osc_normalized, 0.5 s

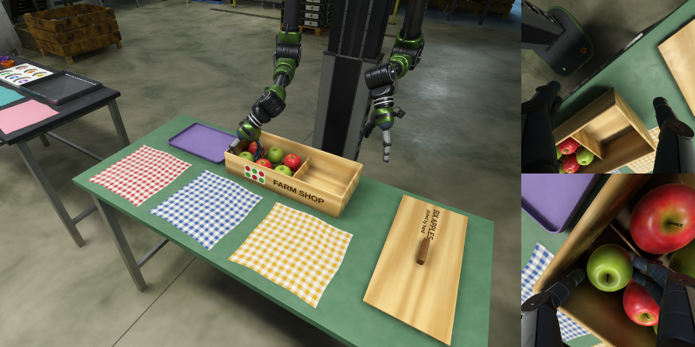R 530 -164 61, 12 -10 -99, -75 64 -16, 68, tips 0 -42 145, 12 42 147, -12 42 147. L 340 264 159, 0 0 -100, 70 72 0, 126, tips 0 75 145, 12 -74 147, -12 -74 147. Base. Camera 1309 396 772, -65 -41 -64, -53 85 0

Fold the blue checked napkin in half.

[-0.004, 0.006, 0.262, 0.000, 0.000, 0.000, -0.08, 0.000, 0.000, 0.000, 0.000, 0.000, 0.000, 0.000, 0.000, 0.000, 0.337, -0.104, 0.100, 0.000, 0.004, -0.130, -0.75, 0.000, -0.085, 0.023, 0.000, 0.070, 0.019, 0.000, 0.070, 0.019, 0.000, 0.000, 0.000]
